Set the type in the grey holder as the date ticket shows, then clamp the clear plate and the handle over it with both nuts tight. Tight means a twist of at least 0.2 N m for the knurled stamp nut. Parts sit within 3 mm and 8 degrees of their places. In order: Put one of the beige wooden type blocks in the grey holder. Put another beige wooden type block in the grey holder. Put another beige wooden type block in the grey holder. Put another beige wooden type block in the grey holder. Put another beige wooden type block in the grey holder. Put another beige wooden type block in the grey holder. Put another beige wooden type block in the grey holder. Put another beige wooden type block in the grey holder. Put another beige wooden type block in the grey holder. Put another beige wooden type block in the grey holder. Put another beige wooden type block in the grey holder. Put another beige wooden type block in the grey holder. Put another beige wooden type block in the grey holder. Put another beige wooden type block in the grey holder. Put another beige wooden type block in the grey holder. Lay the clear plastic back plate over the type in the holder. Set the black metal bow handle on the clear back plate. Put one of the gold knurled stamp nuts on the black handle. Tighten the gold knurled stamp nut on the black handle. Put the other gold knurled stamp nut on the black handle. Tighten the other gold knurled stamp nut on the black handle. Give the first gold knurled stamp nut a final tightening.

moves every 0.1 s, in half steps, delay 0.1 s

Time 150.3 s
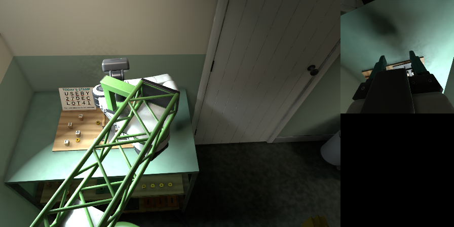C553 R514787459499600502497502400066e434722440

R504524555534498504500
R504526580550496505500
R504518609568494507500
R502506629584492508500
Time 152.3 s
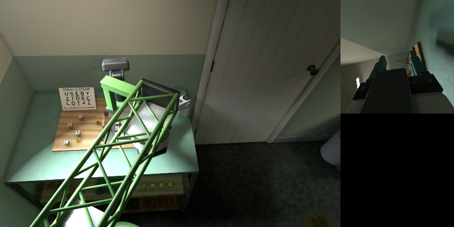C553 R489798514413504550502600495066e476773432

R480506484502474501500e544532474
R482506480502474501500e551530474
R488506475502470501500e564528473
R490508472503468502500e573522477
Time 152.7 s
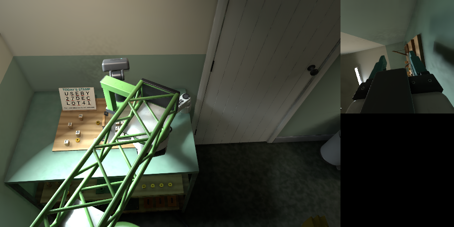C553 R485799510405503530502600497066e487780427

R491508470503468502500e574514483
R491508470502468501500e573502492
R493508471503468499500e573492499
R497508472503468499500e573484506
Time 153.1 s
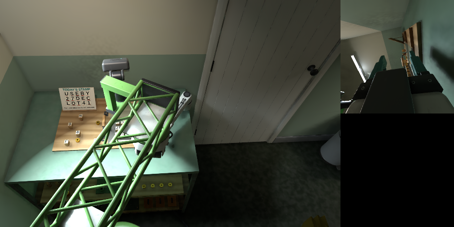C553 R483801504401502510502600499066e499781425

R503508473502470501500e572474515
R506508480500480500500e552478513
Re523490506
hold
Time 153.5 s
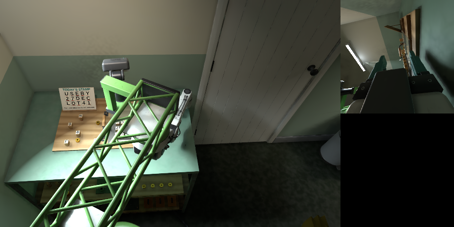C553 R484803499400501492501600500066e514777427

R500498500500498500500
hold
hold
R489504498
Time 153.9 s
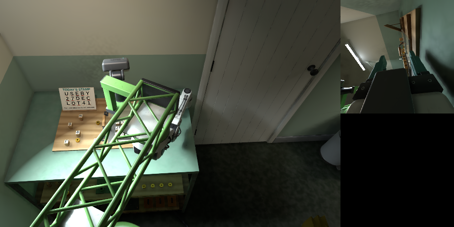C553 R484803499400501491501600500066e514776427

R481508497
R479508495e496512488
R481504497e502512487
R482502498e501508488
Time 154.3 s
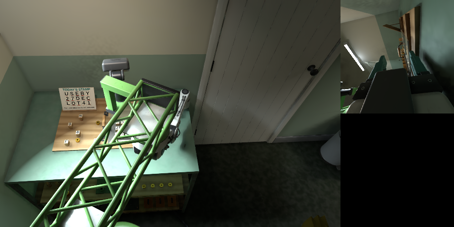C553 R480804499400501491501600500066e513778425

R482502498e498506492
R488506499e502502497
R496510499e506498502
R500508500
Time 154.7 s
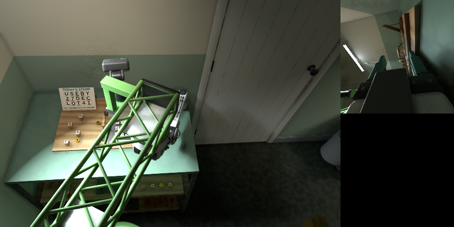C553 R478806498400501491501600500066e513779425

hold
hold
R492500497
R485500497
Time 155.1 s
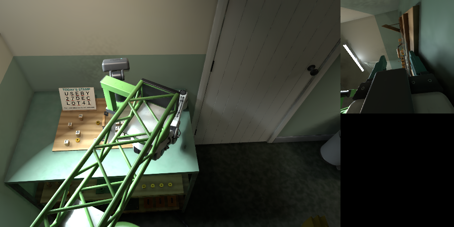C553 R478806498400501491501600500065e514778425

R478500497
R479500498
R487500498
R494500498500500500487
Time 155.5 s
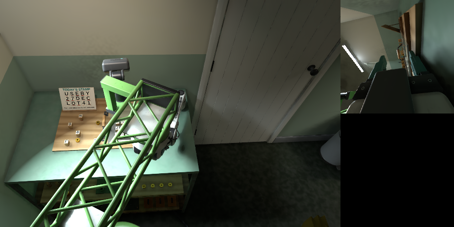C553 R474806498400502491502600500066e512780423

R498500499501500498500
R498500499501500496474
R497502501500500493500
R499502502500500493464
